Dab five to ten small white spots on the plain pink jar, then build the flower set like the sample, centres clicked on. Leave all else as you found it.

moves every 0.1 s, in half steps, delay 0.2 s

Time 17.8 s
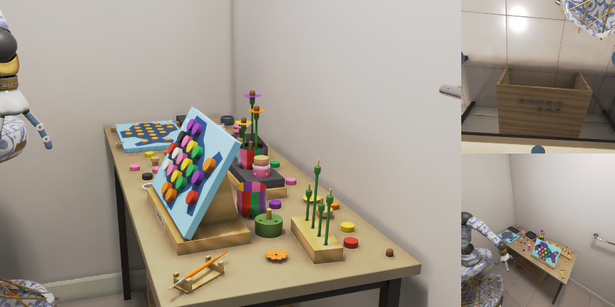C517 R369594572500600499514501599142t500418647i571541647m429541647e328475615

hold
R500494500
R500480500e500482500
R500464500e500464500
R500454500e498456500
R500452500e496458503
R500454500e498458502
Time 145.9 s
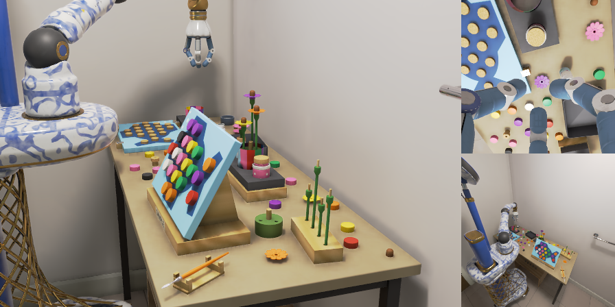C517 R475563729500600499587499450027t500478647i518511647m482511647e418500673

R524486398
R526498394498498500500
R526500394
R525500392
R526500394
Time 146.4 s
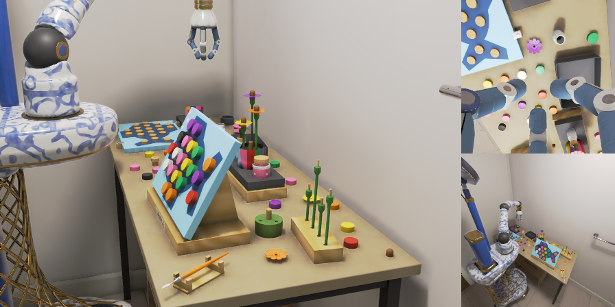C517 R482555700500600499587499451027t500478647i519511646m482510647e413480659

R526500395500500500500
R526498395e503476463
R526498394
R526500394
R526500394
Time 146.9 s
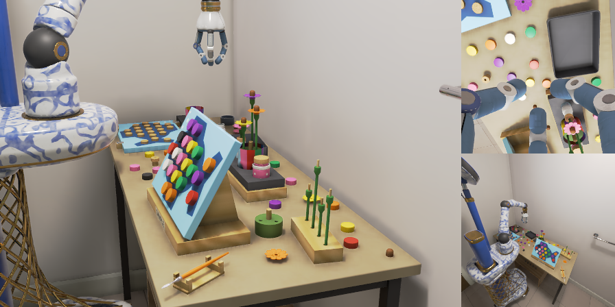C517 R489555673500600500587500451027t500478647i519511646m482510647e414472649

R526500394
R526498394
R526498395500500500500
R526500394
R526500394
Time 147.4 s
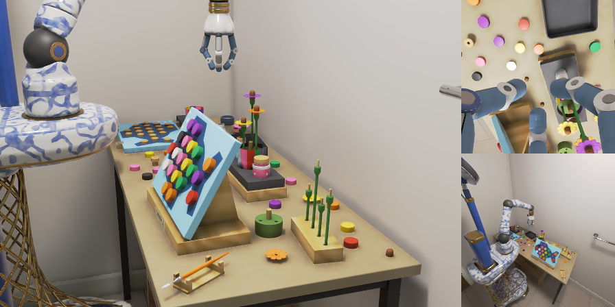C517 R496555644500600499587500451027t500478647i519511646m482510647e418468639

R528500393e529504476
R528500393500498500500e533508475
R528500393e534510471
R525500392
R526500395
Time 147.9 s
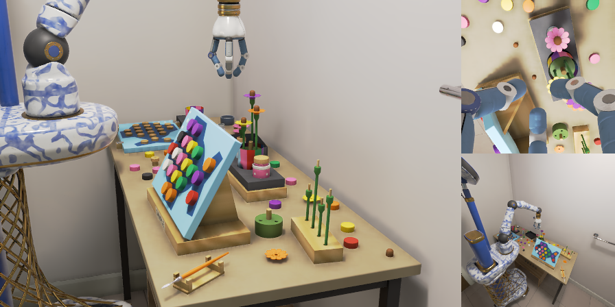C517 R503555614500600500587500451027t500478647i519511646m482510647e425469630

R526500394
R526500394
R526500395500500498500
R526500394
R526500394
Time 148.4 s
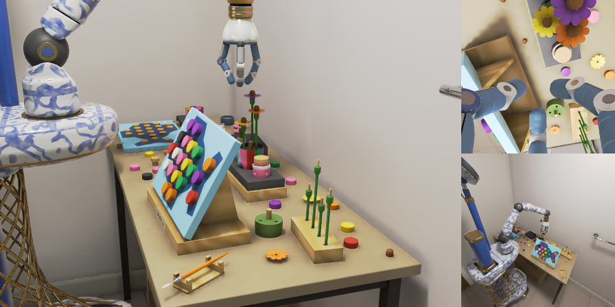C517 R510555582499600500587500452027t500478647i519511646m482510647e439475616

R526500394
R526500395
R526500394
R526506394500498498500
R523530404
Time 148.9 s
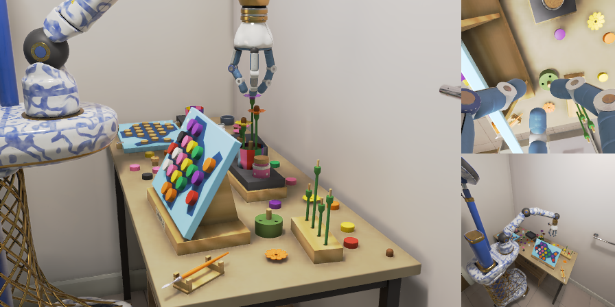C517 R517555556499600500587500451027t500478647i519511646m482510647e448483602

R521558418
R516582441e527564458
R511598460
R507606475
R504608483
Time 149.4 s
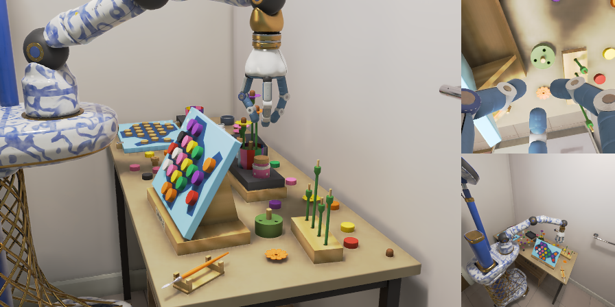C517 R522570534499600500588501452027t500478647i519511646m482510647e457501583

R503610490
R503604494
R501584496
R500558500
R498530500
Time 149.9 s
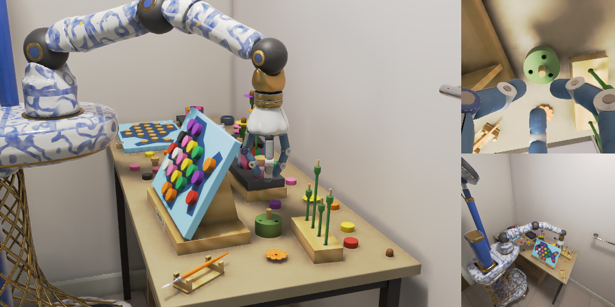C517 R523598530500600500588500452027t500478647i519511646m482510647e461515579

R500508500
hold
hold
R503518494
R505538489
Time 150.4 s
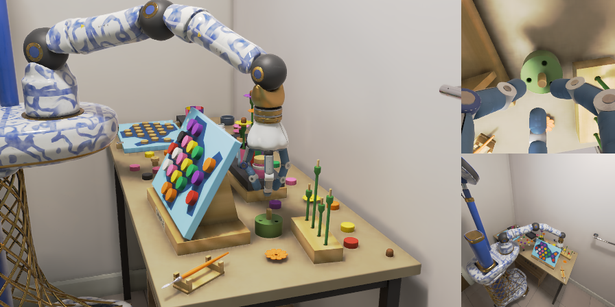C517 R523604530500600500588500452027t500478647i519511646m482510647e462518579

R506546487
R505544491
R501540496
R500534498
R500518498
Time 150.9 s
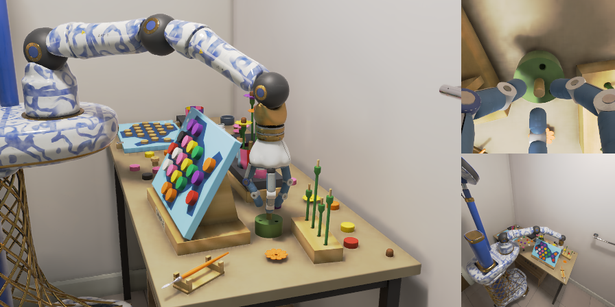C517 R524615528500600500588500452027t500478647i519511646m482510647e462528575

R500506500
hold
hold
Rt500504500i498499500m502499500
Rt500506500i496498500m504498500
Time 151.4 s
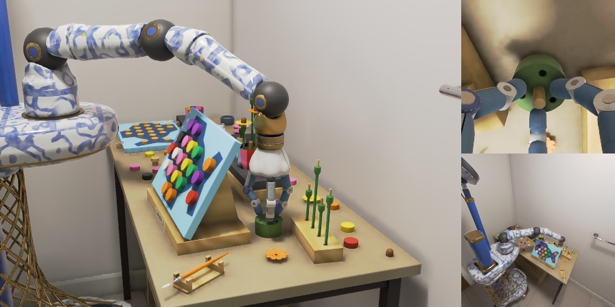C517 R524618527500600500588500452027t500478647i519511646m482510647e462530575

Rm504498500
Rt500506500i496497500m504498500
Rt500506500i496497500m505497500
Rt500506500i496497500
Rt500506500i496498500m505497500
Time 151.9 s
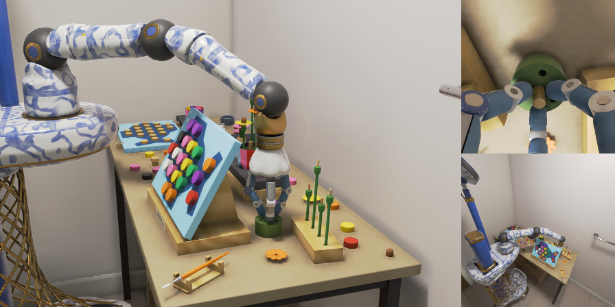C517 R524618527500600500588500452016t500486647i515509647m486508647e462530575

Rt500506500i495498500m505497500
Rt500504498i496498498m504498498
Rt500509494i489493493m511493493
Rt500514490i482489487m518489487
Rt500516490i480488486m520488486
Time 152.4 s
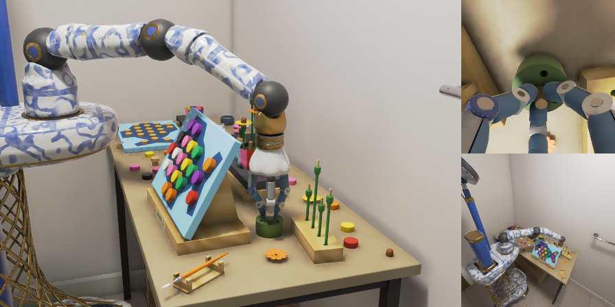C517 R524618527500600500588500452008t500490648i512507647m489507648e462530575

hold
hold
hold
hold
Re496494486
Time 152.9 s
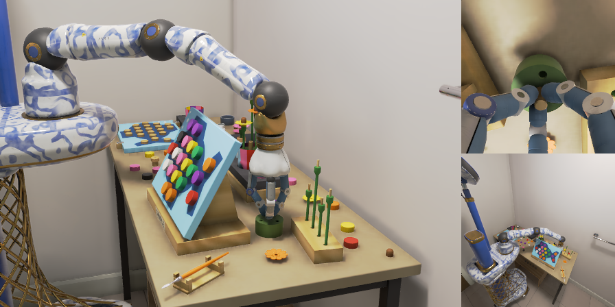C517 R524618527500600500588500452006t500491646i511506646m490506646e462530575

hold
hold
hold
R500474500
R500444500
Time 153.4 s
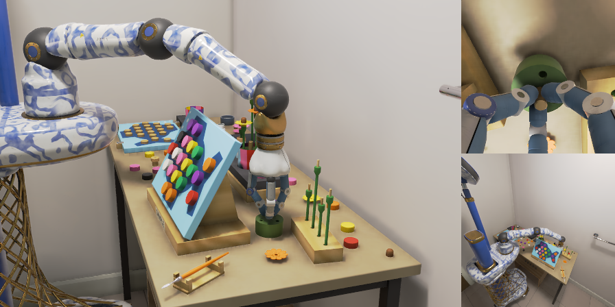C517 R524618527500600500588500452006t500491646i511506646m490506646e462529573

R498416502
R498398502
R499390504
R499392506500498502500
R499392508500496502500
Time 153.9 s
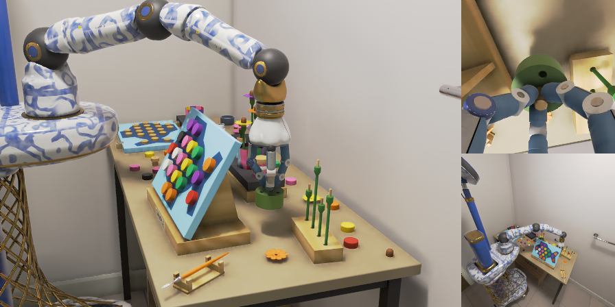C517 R524598528501600500588499452006t500491646i511506646m490506646e460518575

R500390512
R496392517502496500500
R495394521502492500500
R494396529500490502500
R493404539500488502500
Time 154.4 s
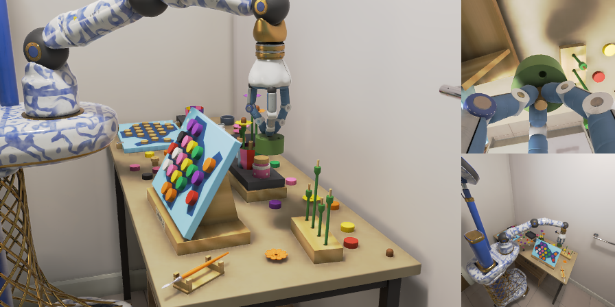C517 R523565532501600500590499456006t500491646i511506646m490506646e455502577

R488424560500482502500
R485444583500474500500
R481472597500470500500
R480490606502468500500
R480498606502466502500
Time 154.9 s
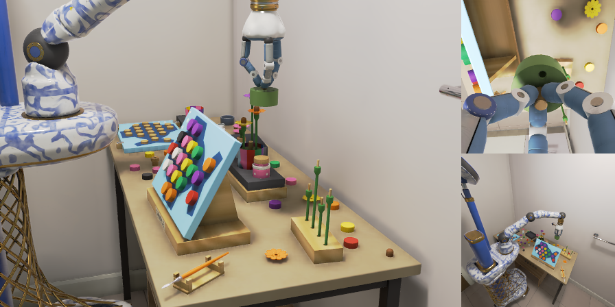C517 R521548547501600500596499472006t500491646i511506646m490506646e451490586

R480500608500466502500
R480500608500468500500t500514492i480490487m520489486
R480498608500468500500
R480498606502466502500
R480498608502466502500
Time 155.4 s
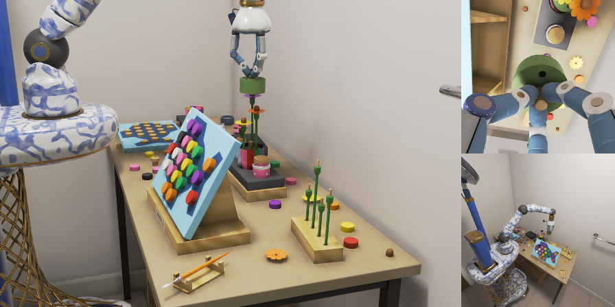C517 R515547579501600500600499506006t500491646i511506646m490506646e438473606

R480498604500468500500
R480500606500468500500
R480500608502466502500
R482498605502466502500
R480498606502466500500
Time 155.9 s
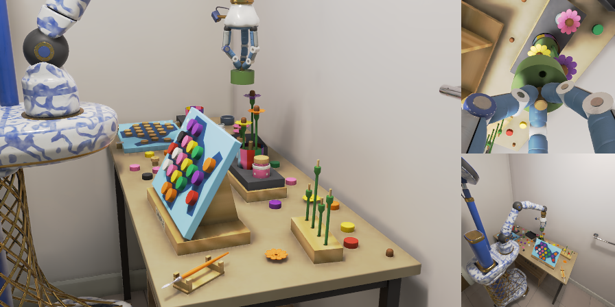C517 R510547609500600500593500538006t500491646i511506646m490506646e430468615

R480500608502466500500
R480500606500466500500
R482500603500468500500
R480498606502468500500
R480498606502468500500
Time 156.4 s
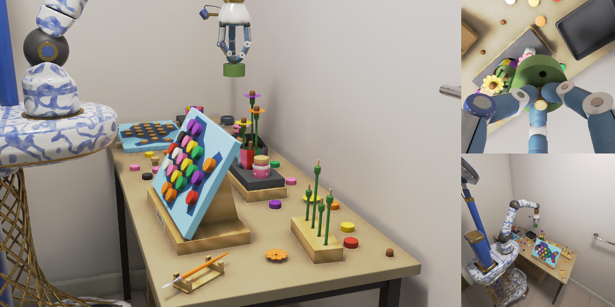C517 R505547636500600500578500563006t500491646i511506646m490506646e427467621

R480500606502466500500
R482500605502466500500
R482500605500466500500
R480500606500468500500
R480500606502468500500
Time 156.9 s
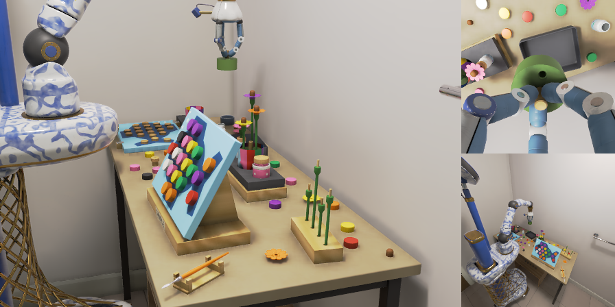C517 R500547665500600501554499584006t500491646i511506646m490506646e427469629

R480500606502466500500
R482500603502466500500e509538553
R481500599502468500500
R485498583502474498500
R490498556502484498500
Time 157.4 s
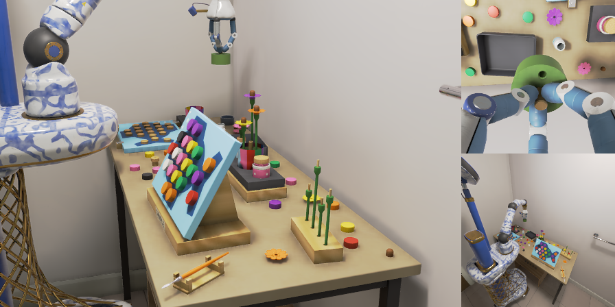C517 R495547694500600501525499597006t500491646i511506646m490506646e430478642

R494500529502492500500
R497500510
hold
hold
hold
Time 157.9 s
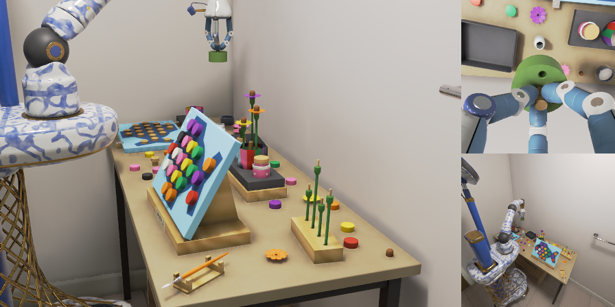C517 R493547705500600501515498599006t500491646i511506646m490506646e432484650

B499504500
B498510500
B498518500
B497525500
B495531500
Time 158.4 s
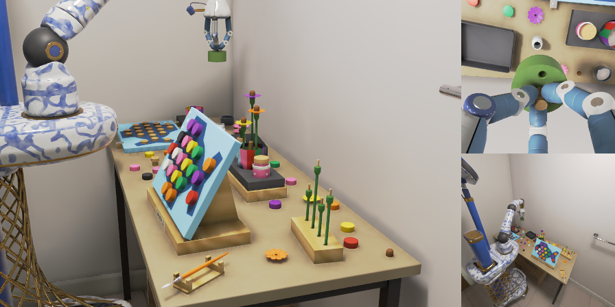C517 R491547707500600502515498599006t500491646i511506646m490506646e431484651

B494536500
B494540500
B494542500
B494544500
B494543500
